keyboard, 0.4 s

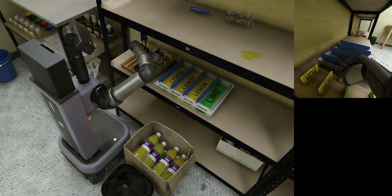R 84 830 1102, 44 74 51, 77 -2 -64, 15, tips 13 26 105, 17 53 106, 3 53 105, -11 53 102. Base. Camera 1521, 0 74 67, 100 0 0

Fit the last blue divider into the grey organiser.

> a63 f14 w48 k1 j1 x1
